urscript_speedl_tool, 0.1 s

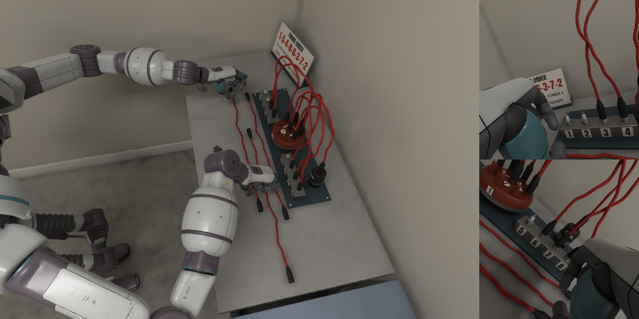R 74 956 461, 9 98 -15, 96 -4 26, 10, tips 24 37 133, 26 79 135, 9 54 93. L -8 922 919, 46 89 -1, -72 37 -58, 9, tips 24 -37 133, 26 -79 135, 9 -54 93. Base. Camera 1835, 0 85 53, 100 0 0

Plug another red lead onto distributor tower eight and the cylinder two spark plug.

speedl(in_tool([0.007, -0.015, 0.055, 0.16, -0.55, 0.17]), a=5) # right
rq_move(234) # right
set_thumb([0.000, 0.000, 0.000]) # right
set_index([0.000, 0.000, 0.000]) # right
set_middle([0.000, 0.000, 0.000]) # right
speedl(in_tool([-0.123, 0.003, 0.024, -0.38, -0.74, 0.77]), a=5) # left
rq_move(235) # left
set_thumb([0.000, 0.000, 0.000]) # left
set_index([0.000, 0.000, 0.000]) # left
set_middle([0.000, 0.000, 0.000]) # left
set_base([0.000, 0.000, 0.00])
